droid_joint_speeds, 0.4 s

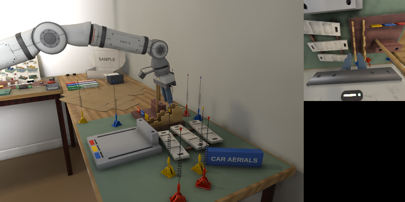R joints 12 65 39 2 63 -8, 843 -164 137, 24 -1 -97, 10 100 1, 18. Torso joints 479. Base. Camera 326 -867 431, 50 80 -33, 85 -53 -1

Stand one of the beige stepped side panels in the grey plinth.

[-0.01, 0.04, -0.06, 0.00, 0.03, 0.01, 0.83, 0.000, 0.000, 0.000, 0.000]
